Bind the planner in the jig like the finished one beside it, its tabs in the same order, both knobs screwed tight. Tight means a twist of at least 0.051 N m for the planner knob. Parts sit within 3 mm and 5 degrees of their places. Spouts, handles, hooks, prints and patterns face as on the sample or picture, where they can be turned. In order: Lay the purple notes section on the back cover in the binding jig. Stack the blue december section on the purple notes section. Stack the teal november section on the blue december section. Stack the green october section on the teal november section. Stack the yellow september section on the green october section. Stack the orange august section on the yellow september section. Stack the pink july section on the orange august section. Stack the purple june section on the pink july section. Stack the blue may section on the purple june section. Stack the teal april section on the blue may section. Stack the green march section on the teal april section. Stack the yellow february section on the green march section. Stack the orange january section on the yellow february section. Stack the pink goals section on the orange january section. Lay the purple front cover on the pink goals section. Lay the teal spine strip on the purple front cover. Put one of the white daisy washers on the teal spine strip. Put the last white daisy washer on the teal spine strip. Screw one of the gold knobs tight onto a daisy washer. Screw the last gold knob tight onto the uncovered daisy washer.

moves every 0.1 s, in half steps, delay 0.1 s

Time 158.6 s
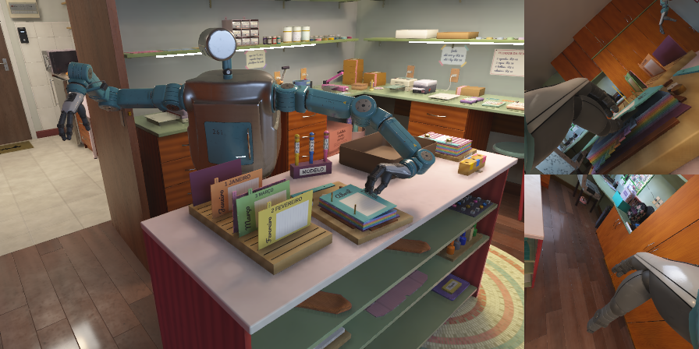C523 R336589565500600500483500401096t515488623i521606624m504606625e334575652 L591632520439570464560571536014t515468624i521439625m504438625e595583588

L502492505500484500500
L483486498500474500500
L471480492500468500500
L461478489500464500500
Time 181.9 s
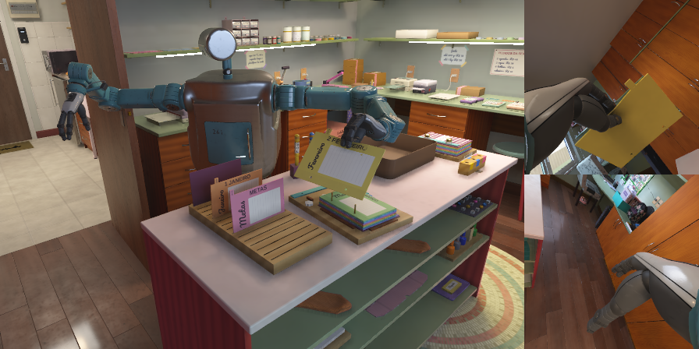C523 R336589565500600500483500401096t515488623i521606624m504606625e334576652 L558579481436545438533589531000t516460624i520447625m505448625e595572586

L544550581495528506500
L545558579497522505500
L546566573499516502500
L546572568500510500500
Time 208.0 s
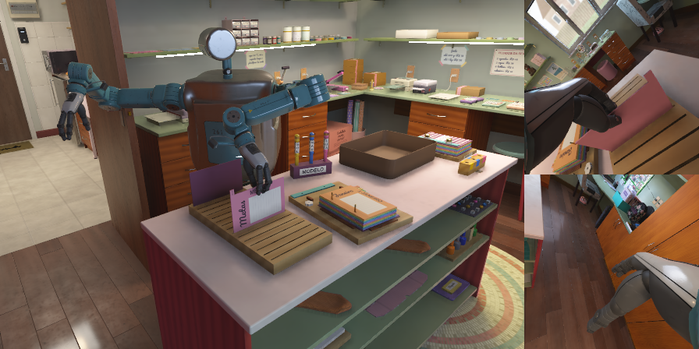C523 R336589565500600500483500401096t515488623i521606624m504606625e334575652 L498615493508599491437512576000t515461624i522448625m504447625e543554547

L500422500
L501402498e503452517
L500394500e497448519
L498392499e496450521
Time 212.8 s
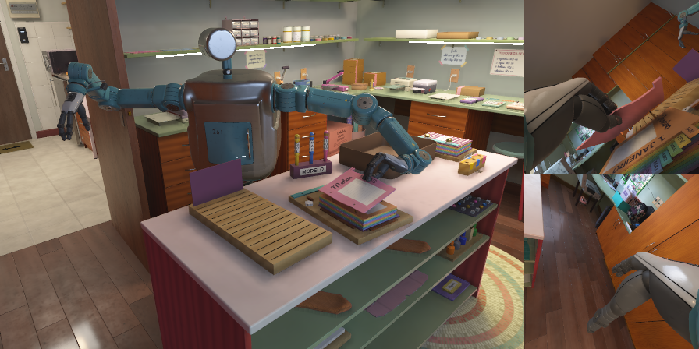C523 R336589565500600500483500401096t515488623i521606624m504606625e334575652 L584620517428554456546584528000t516461624i521448625m505447624e597581591

hold
L500500500
hold
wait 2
L501500498
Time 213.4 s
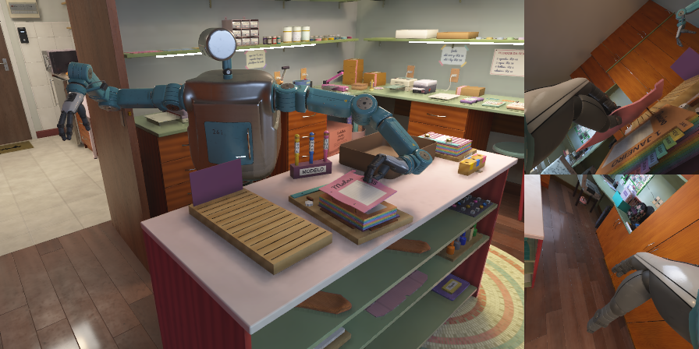C523 R336589565500600500483500401096t515488623i521606624m504606625e334575652 L585621517429554456546584529000t516461624i521448625m505447624e597581591

L501500498500502500500
hold
L504500502
L505500503
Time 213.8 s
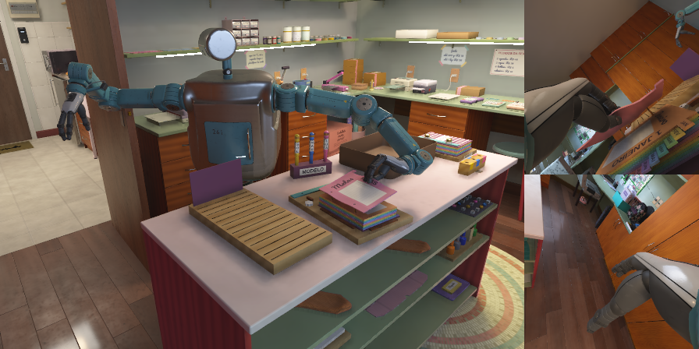C523 R336589565500600500483500401096t515488623i521606624m504606625e334575652 L585621517428554457546584528000t516461624i521448625m505447624e596581590

L505500503
L504502502
L504500502
L504500504
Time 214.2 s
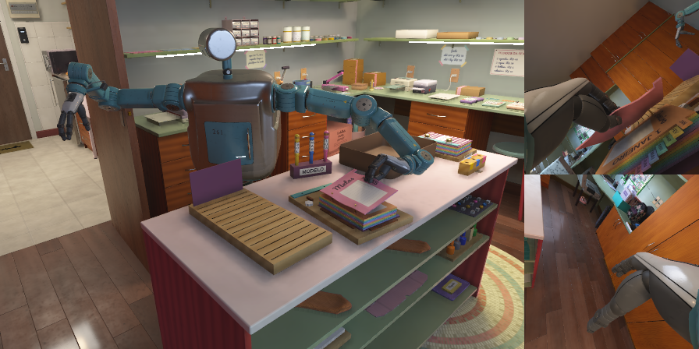C523 R336589565500600500483500401096t515488623i521606624m504606625e334575652 L586621517428554457546584528000t516461624i521448625m505447624e596582589

L503502504
L504506502
L504510502501500498500
L502512501502500496500
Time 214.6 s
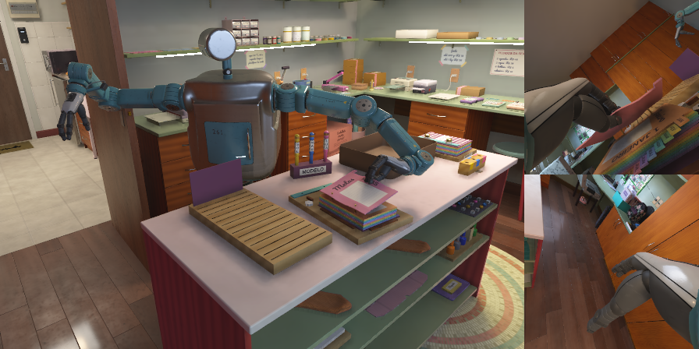C523 R336589565500600500483500401096t515488623i521606624m504606625e334575652 L586622517428555457547584529000t516461624i521448625m505447624e596582589

L500516500504500493500
L500520500505500489500
L498522499507500486500
L496522498509500487500
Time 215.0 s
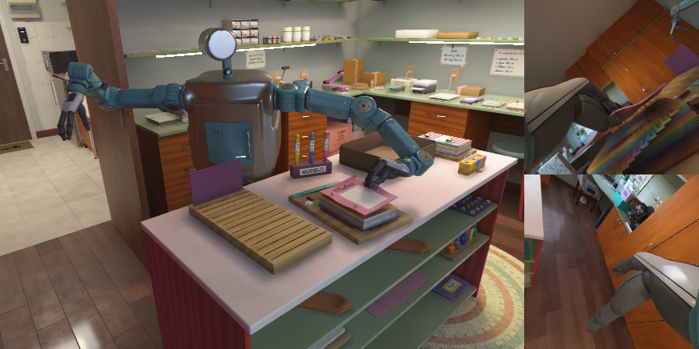C523 R336589565500600500483500401096t515488623i521606624m504606625e334575652 L586627517433561459553579532000t516461624i521448625m505447624e596582589

L498518499507500490500
L498512499504500493500
L498506499502500496500
L500502500
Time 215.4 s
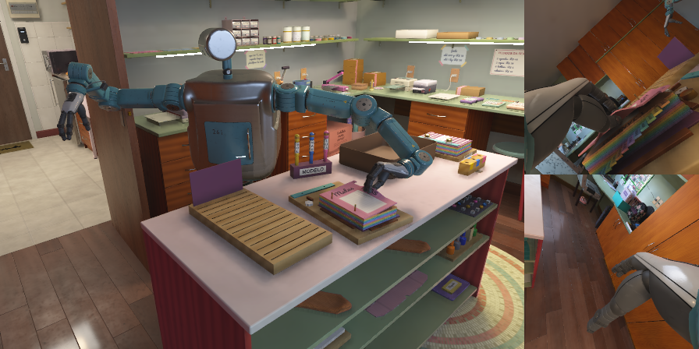C523 R336589565500600500483500401096t515488623i521606624m504606625e334575652 L586630517436566461557575534000t516461624i521448625m505447624e596582589

hold
hold
Lt501492498i500505498m500502499
Lt500497499i500502499m500501499
Lt500501500i500499500m500499500
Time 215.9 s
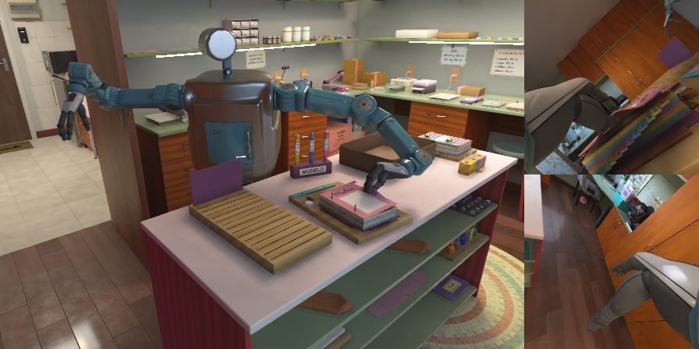C523 R336589565500600500483500401096t515488623i521606624m504606625e334575652 L586630517436566461557575534000t516462624i521448625m505447624e596582589

Lt500501500i500498500m500498500
Lt500501500i500498500m500497500
Lt500502499i500497500m500497500
Lt500505499i500492500m500494500
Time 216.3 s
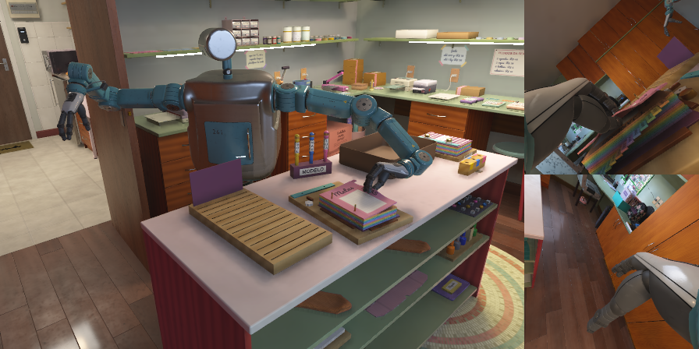C523 R336589565500600500483500401096t515488623i521606624m504606625e334575652 L586630517436566461557575534004t515464624i521446625m505445624e596582589

Lt500508500i500491501m500493501
Lt500506500m500494501
hold
Lm499498501
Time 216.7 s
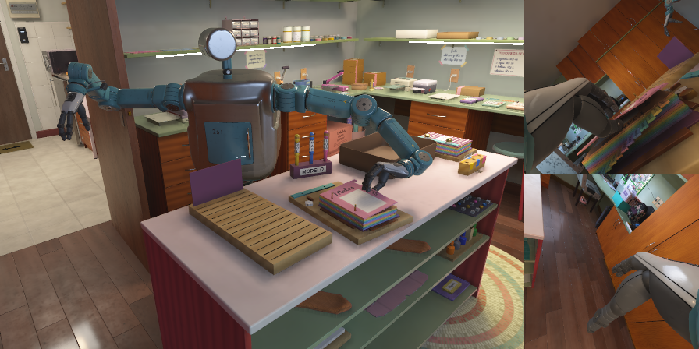C523 R336589566500600500483500401096t515488623i521606624m504606625e334575652 L586630517436566461557575534017t515470624i521437626m505438625e596582589

hold
L502500501t500502501
L509498505
L517498511t499502501
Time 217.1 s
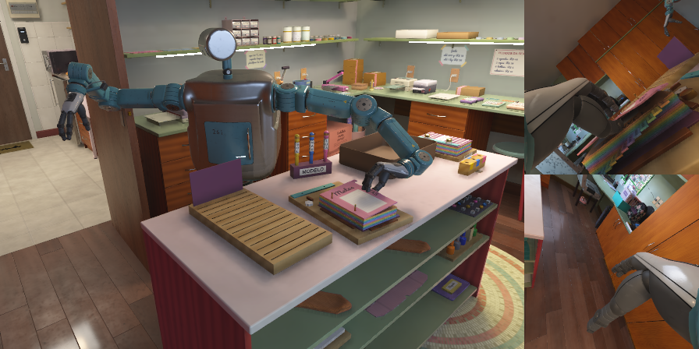C523 R336589565500600500483500401096t515488623i521606624m504606625e334575652 L586629518436566461557575534018t515471624i521437626m504437626e596582589

L529498519
L535496524501500498500
L520490522502502496500
L496484516503508495500t500498500
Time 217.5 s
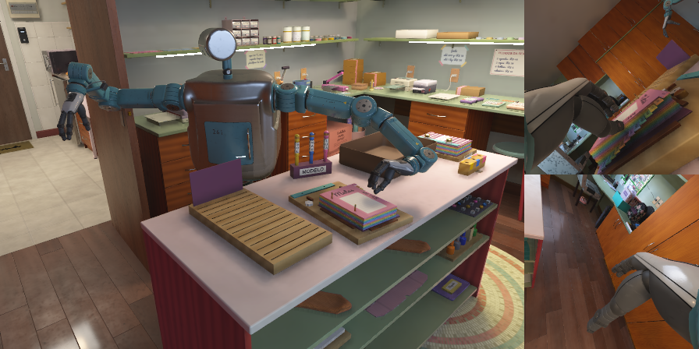C523 R336589565500600500483500401096t515488623i521606624m504606625e334575652 L592628522437568462558574535019t515472625i521437626m504437626e597582590

L470476503504518493500
L448472492504526493500
L432470484504532493500
L421470483504534493500
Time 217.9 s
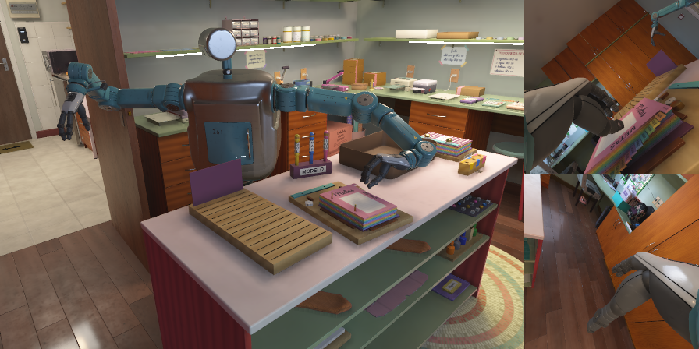C523 R336589565500600500483500401096t515488623i521606624m504606625e334575652 L582623522435572475567570525017t515470625i521437626m504437626e597578590

L416468484503534490500
L412466489503534490500
L407466493502534487500
L403466496502532487500
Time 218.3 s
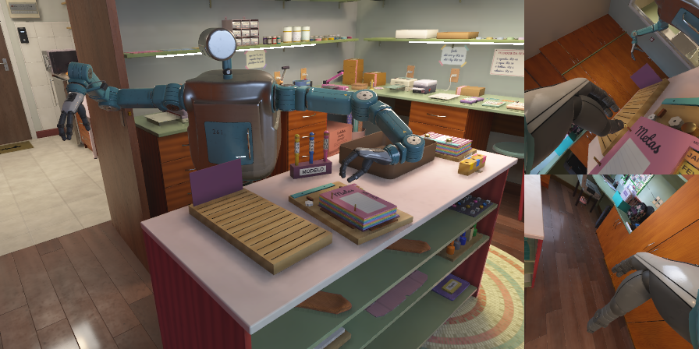C523 R336589565500600500483500401096t515488623i521606624m504606625e334575652 L563616520437578493577563508017t515470625i521437626m504437626e595575586

L402466500500530487500e489478477
L402468502500530487500e484474470
L401470506498528486500
L399472509499528484500
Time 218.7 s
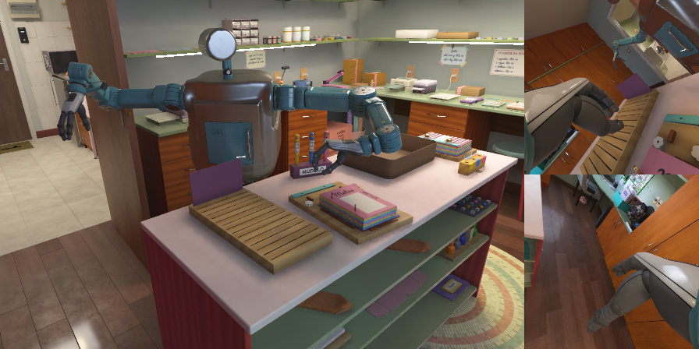C523 R336589565500600500483500401096t515488623i521606624m504606625e334575652 L542610521446584506583554490017t515470625i521437626m504437626e592570580

L398472511497528483500
L399474514496528485500
L398476516495526484500
L397478517494526486500e459466457
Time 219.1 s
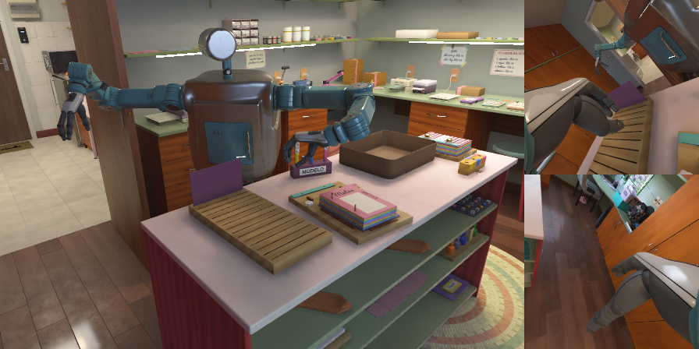C523 R336589565500600500483500401096t515488623i521606624m504606625e334575652 L520604524460591514586542471017t515470625i521437626m504437626e585565571

L398482520494528486500e448460451
L399486523492528485500
L398490525492526485500
L398494525491528487500
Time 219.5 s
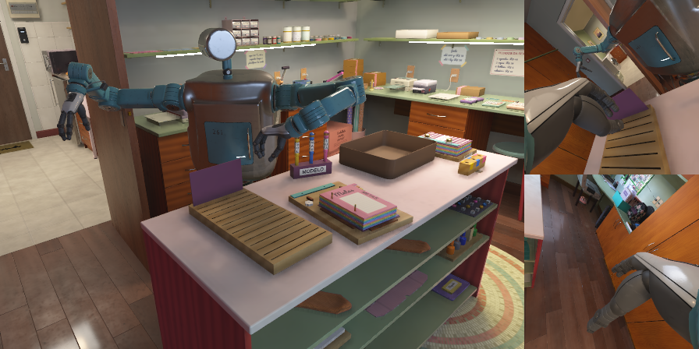C523 R336589565500600500483500401096t515488623i521606624m504606625e334575652 L499601529474595516582530452017t515470625i521437626m504437626e573557561

L398498525489528486500
L400500525489528486500
L400500525488528487500
L402504522488526489500
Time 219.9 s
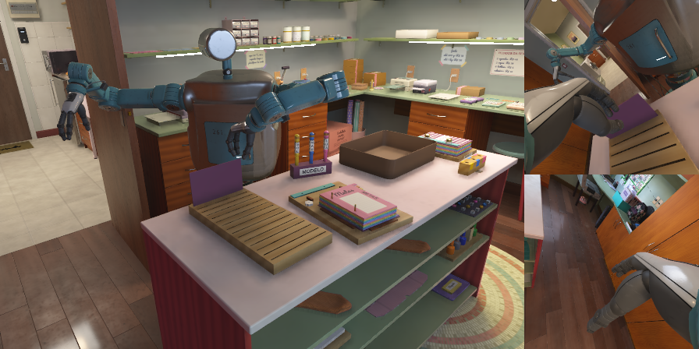C523 R336589565500600500483500401096t515488623i521606624m504606625e334575652 L477601534488599512572517433017t515470625i521437626m504437626e554552551

L412510518489520490500
L430520514491516491500e426486487
L457536510494510495500e449500490
L478548504496504498500
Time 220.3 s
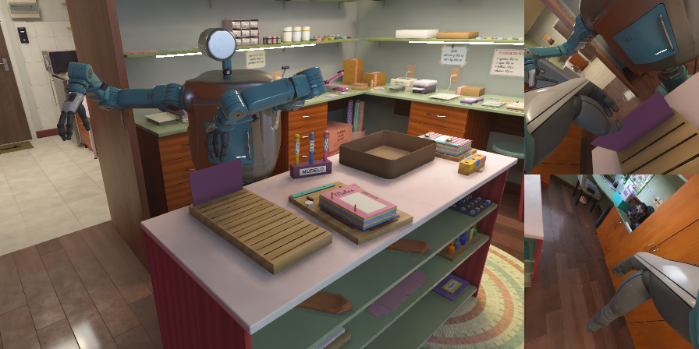C523 R336589566500600500483500401096t515488623i521606624m504606625e334575652 L462606537496600506564508423017t515470625i521437626m504437626e538550547

L493556501
L500554500
L499538502
L499522502
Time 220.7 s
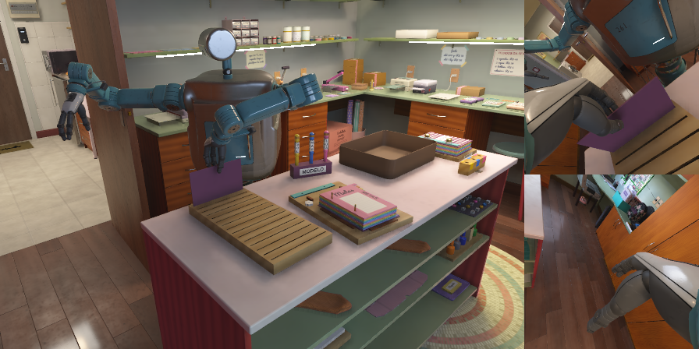C523 R336589565500600500483500401096t515488623i521606624m504606625e334575652 L461617537496600506564507423017t515470625i521437626m504437626e537555546

L500510500
L500504500
L500502500
hold
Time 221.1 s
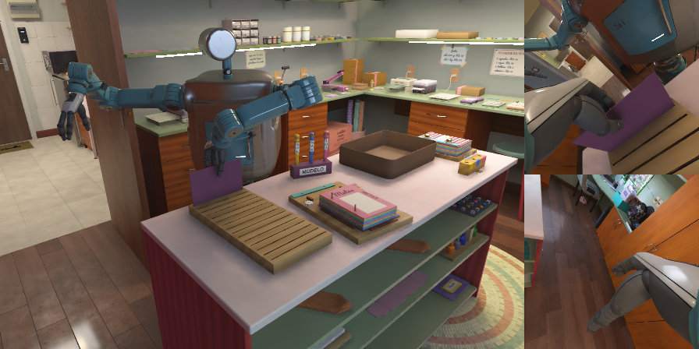C523 R336589565500600500483500401096t515488623i521606624m504606625e334575652 L461618538496600506564507423017t515470625i521437626m504437626e536556546

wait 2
Lt500494500i500506500m500506500
hold
Lt500494500i500507500m500506500
Lt500494499i500507499m500506499
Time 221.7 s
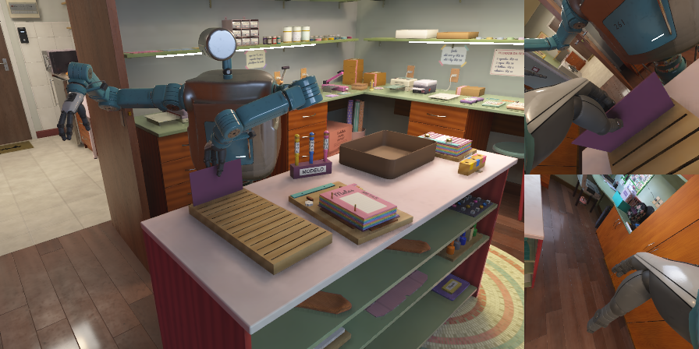C523 R336589565500600500483500401096t515488623i521606624m504606625e334575652 L461618538496600506564507423008t515465625i521442626m504442626e536556546

Lt500495500i500507500m500506500
Lt500495500m500506500
Lt500498499i500502499m500500499
L500502500t501492497i499505497m501501498
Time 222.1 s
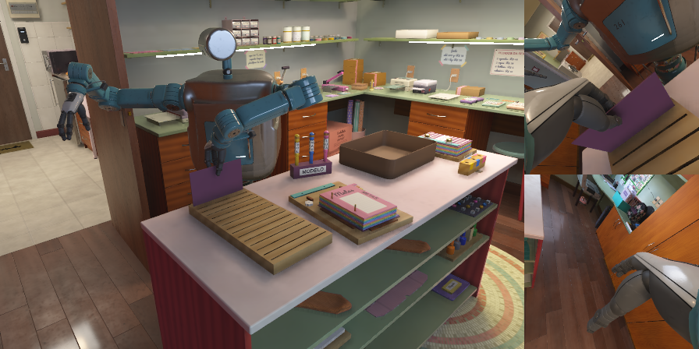C523 R336589566500600500483500401096t515488623i521606624m504606625e334575652 L461618538496600506564507423000t515462625i522447626m504447626e536556546

L500496500t502486494i499508496m501503497
L500484500t502485494i499510496
L500464500m500505498
L500442500i499511496
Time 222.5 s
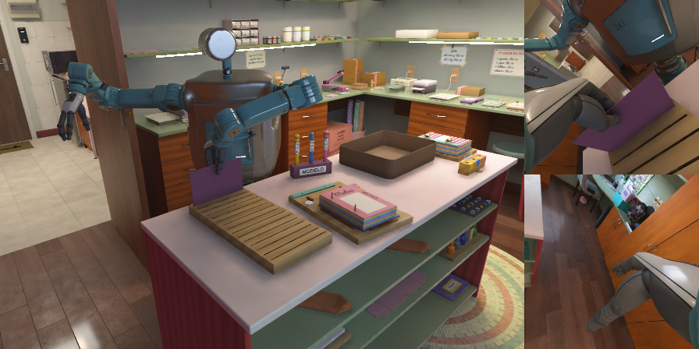C523 R336589565500600500483500401096t515488623i521606624m504606625e334575652 L461616538496600506564507423000t515460624i522447625m504446625e537554546

L503432499
L505432498500498500500
L518446496503494504500
L538464492508486506500
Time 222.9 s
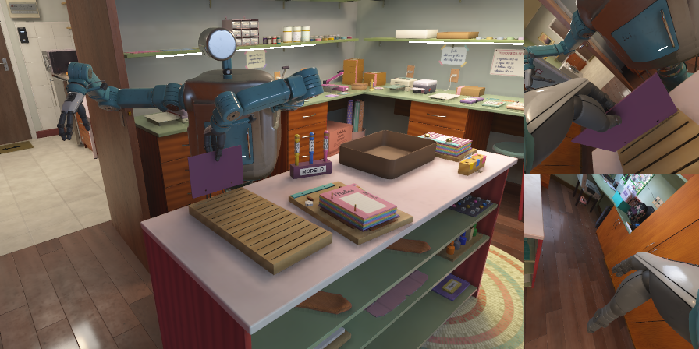C523 R336589566500600500483500401096t515488623i521606624m504606625e334575652 L463601537494600506565508425000t515461624i522448625m504447625e539548548

L561480486511480510500
L577490481512474513500
L587496479513472513500
L589502480512470515500e595522534
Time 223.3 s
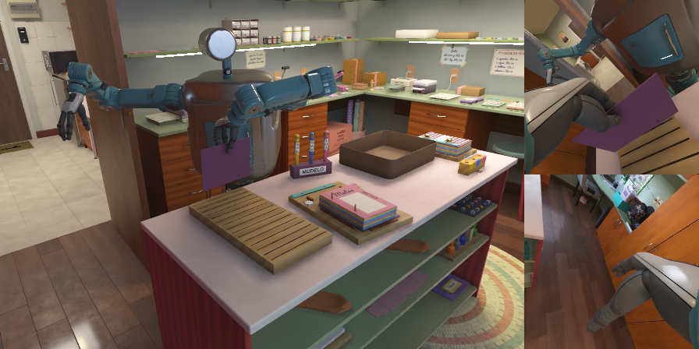C523 R336589565500600500483500401096t515488623i521606624m504606625e334575652 L476598534485598512575519436000t515461624i522448625m504447625e557551553

L590504478512470517500
L590504478512470517500
L591508479512472517500
L590510478509472518500
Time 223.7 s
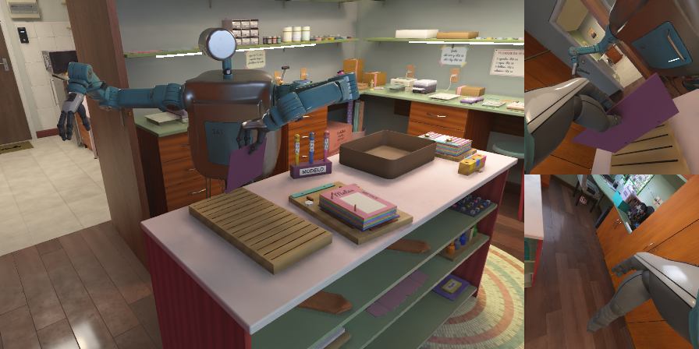C523 R336589565500600500483500401096t515488623i521606624m504606625e334575652 L494599530470594515584534457000t515461624i522448625m504447625e576558563

L590512478508472520500
L588512477508470520500
L588514477506470519500
L588516477503472520500
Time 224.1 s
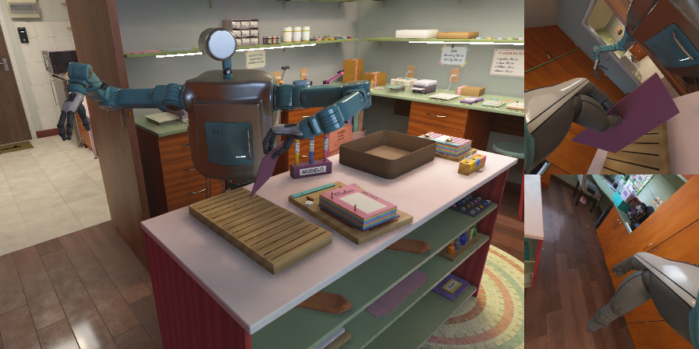C523 R336589565500600500483500401096t515488623i521606624m504606625e334575652 L513601525453587512585548478000t515461624i522448625m504447625e588566574

L588516477503472520500
L586516476503472521500
L586516476501472521500
L585516478501472521500
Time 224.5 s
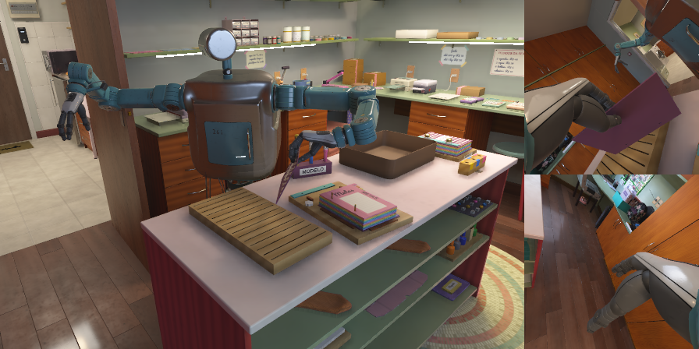C523 R336589565500600500483500401096t515488623i521606624m504606625e334575652 L532604519438579502578562497000t515461624i522448625m504447625e593572583

L583516477498470521500
L582518479498470521500
L583516482496472521500
L582516483495472520500
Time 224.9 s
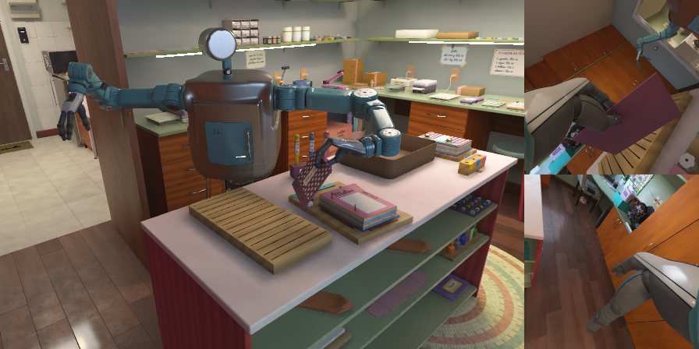C523 R336589565500600500483500401096t515488623i521606624m504606625e334575652 L550607514427568487566574512000t515461624i522448625m504447625e596575587

L581514490494470521500
L581512494494470521500
L576508500494470517500
L570504508493472514500
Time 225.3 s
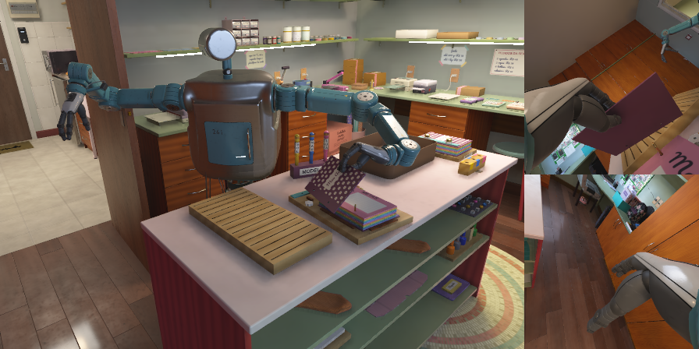C523 R336589565500600500483500401096t515488623i521606624m504606625e334575652 L567609511423555467550584521000t515460624i522448625m504447625e597578591

L555502510494478512500
L536500509496486507500
L517500506498492504500
L505498503
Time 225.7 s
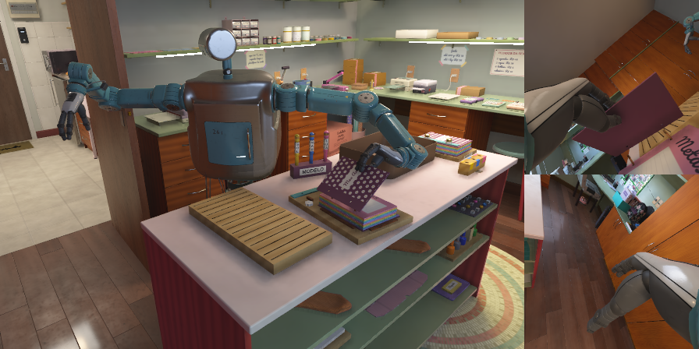C523 R336589565500600500483500401096t515488623i521606624m504606625e334575652 L578609513425548454541588525000t515460624i522448625m504447625e598578594

L502500501
hold
L500500500
hold
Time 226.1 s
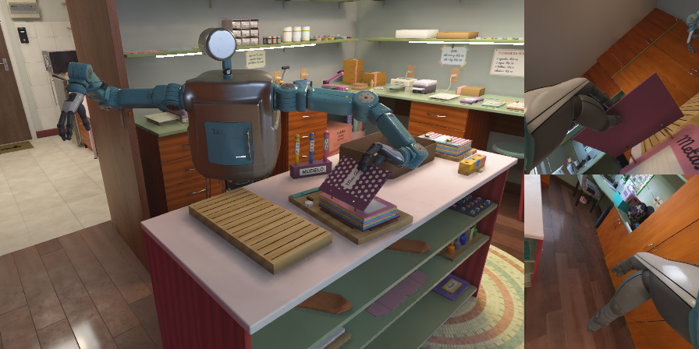C523 R336589565500600500483500401096t515488623i521606624m504606625e334575652 L578609513425547454540588525000t515460624i522448625m504447625e598578594

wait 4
L502500501501498503500
L504502502504496504500
L506508501505496503500
L506514501504496502500
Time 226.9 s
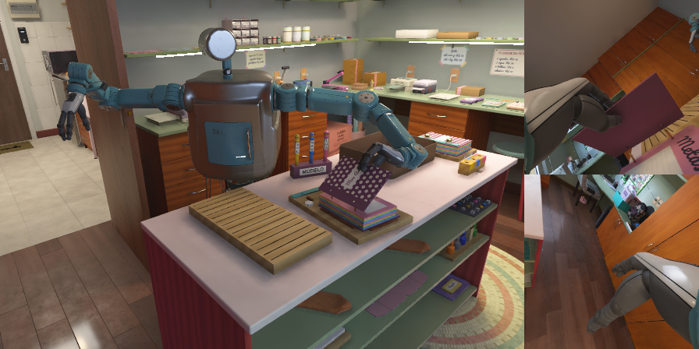C523 R336589565500600500483500401096t515488623i521606624m504606625e334575652 L579610513425547453538588527000t515460624i522448625m504447625e599578595

L507518504502498501500
L510520507503500499500
L513526509504502497500
L517534511504502496500
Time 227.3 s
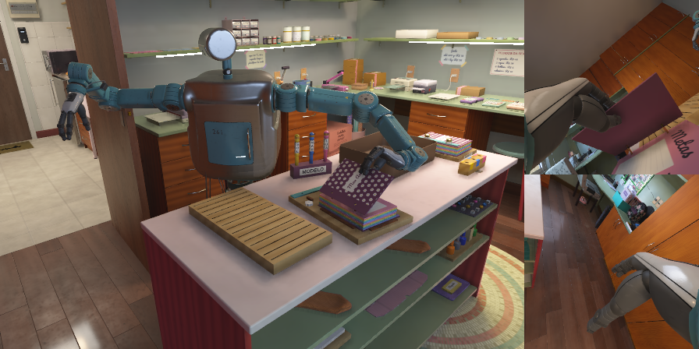C523 R336589565500600500483500401096t515488623i521606624m504606625e334575652 L581614514425548454538588530000t515460624i522448625m504447625e598580593

L516540508504504496500
L514538507
L509528505502502496500t503485495
L507516504
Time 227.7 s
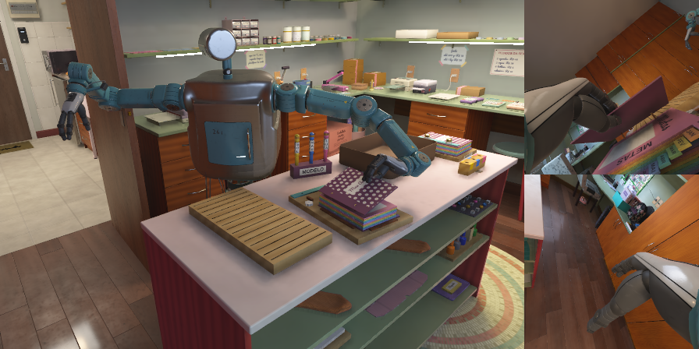C523 R336589565500600500483500401096t515488623i521606624m504606625e334575652 L584622516426551456540586531000t515461624i522449625m504447625e596584589

L504506504
L505502503
L507502504
hold
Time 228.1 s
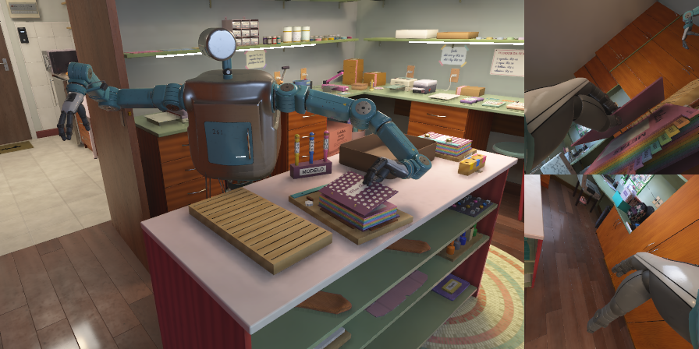C523 R336589565500600500483500401096t515488623i521606624m504606625e334575652 L585623516426551457541586531000t516462624i522449625m504447625e595585588

L504506502
L502510501
L502512501
L500510500
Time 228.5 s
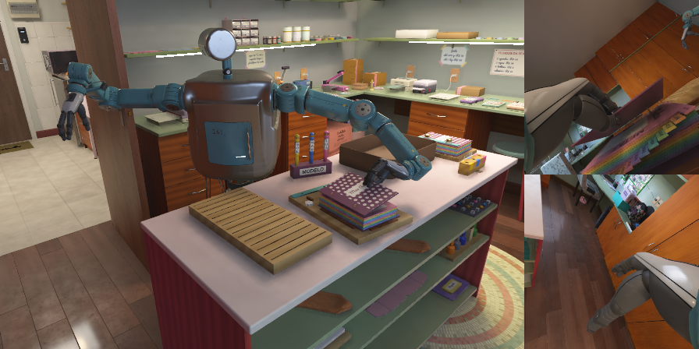C523 R336589565500600500483500401096t515488623i521606624m504606625e334575652 L585625517426551457541586531000t516462624i522449625m504447625e594586587

hold
hold
L500500500
hold
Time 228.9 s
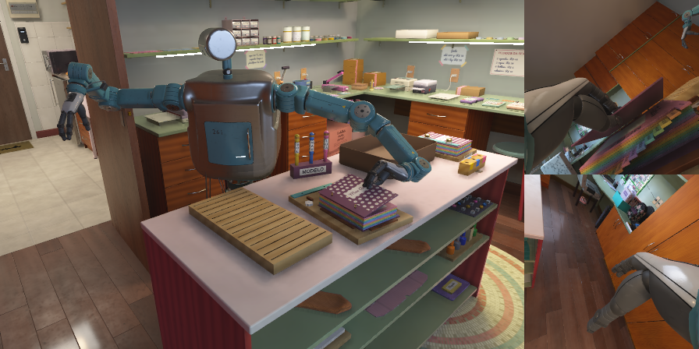C523 R336589565500600500483500401096t515488623i521606624m504606625e334575652 L585626516426551457541586531000t516462624i522449625m504447625e594587587

Lt502488496i498507497m500503499
L500502500501500498500t501496499i499502499m500501500
L500506500503500495500t500501500i500499500m500499500
L500510500506500492500t500501500i501499500m500499500
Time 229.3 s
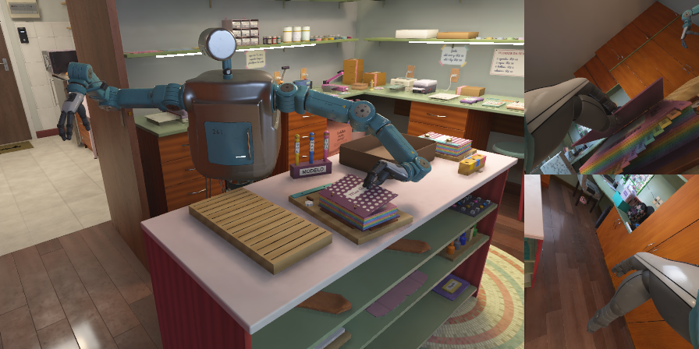C523 R336589565500600500483500401096t515488623i521606624m504606625e334575652 L585626516426552457542585531000t515462625i521448625m504447625e594586587

L500512500506500492500t500501500i501498500m500498500
L500512500505500491500t500501500i500498500m500497500
L504508502504500493500t500505499i500492500m500494500
L512504506i500491499m500493500
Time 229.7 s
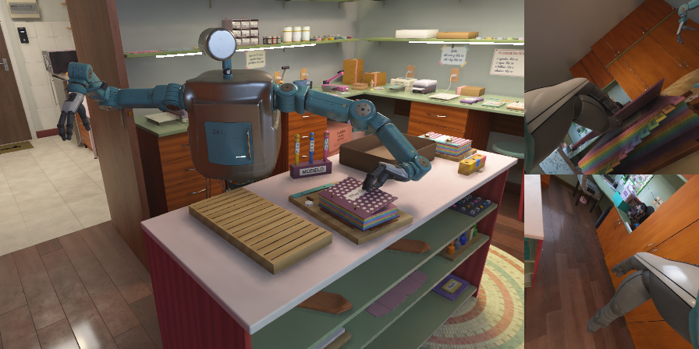C523 R336589565500600500483500401096t515488623i521606624m504606625e334575652 L585629517430558459547581534005t515466625i522445626m504444625e595585588

L522500514t500505499i499491499m500494500
L529500519t500502500i499497500m500498500
L532496521498500499500t500499500
L522484522499500497500i500502501
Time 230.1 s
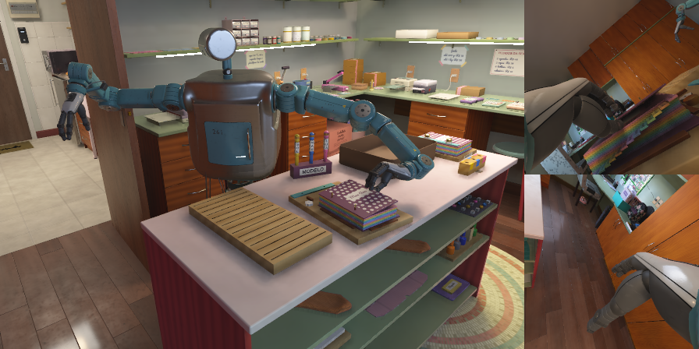C523 R336589565500600500483500401096t515488623i521606624m504606625e334575652 L590629520430559459548581535017t515470624i521437625m504438625e594587588

L511464523501500494500
L493438528505500491500t500499500
L477416531505502489500
L470402537505502485500t500499500
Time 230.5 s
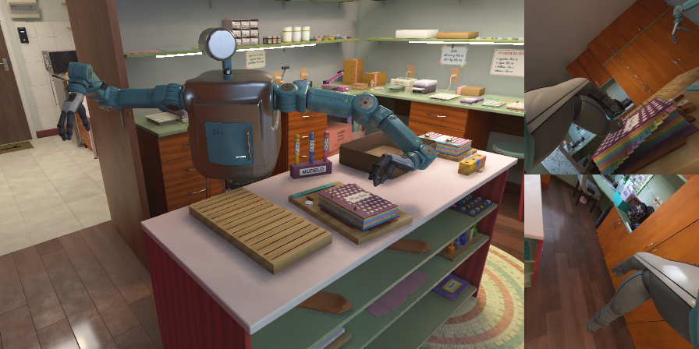C523 R336589565500600500483500401096t515488623i521606624m504606625e334575652 L591619525433563460552578536014t515468624i521439626m504439625e601576603

L470398537505500485500
L471402535505500487500e505482588
L473412531506502488500
L480436521503500490500
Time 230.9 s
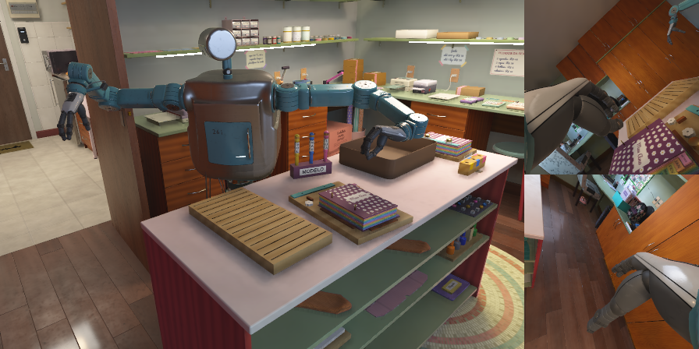C523 R336589566500600500483500401096t515488623i521606624m504606625e334575652 L585599533441572463560570539014t515468624i521439626m504439625e602571622

L487460512501500494500
L493482505
hold
L500500500
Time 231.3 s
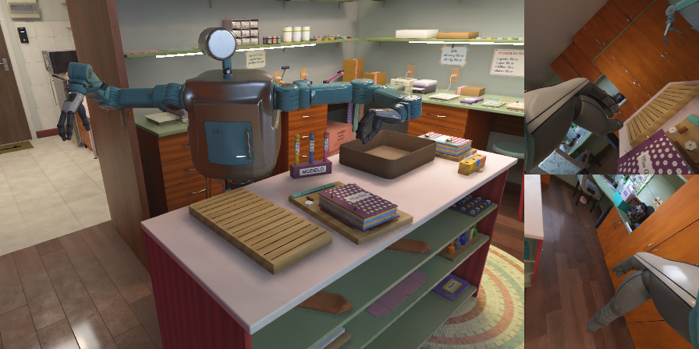C523 R336589565500600500483500401096t515488623i521606624m504606625e334575652 L582591536444575464563567540014t515468624i521439626m504439625e602569625

hold
hold
B500499504
B500498511
B500497518
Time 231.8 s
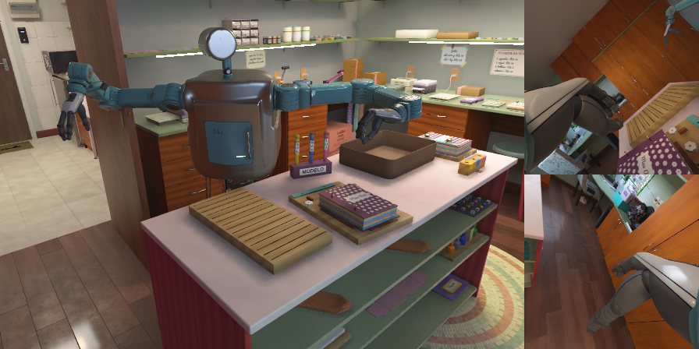C523 R336589564500600500484500401096t515488623i521606624m504606625e333575650 L583591536444574464563567540014t515468624i521439626m504439625e602569627

B500496525
B501495532
B501494539
B501493545
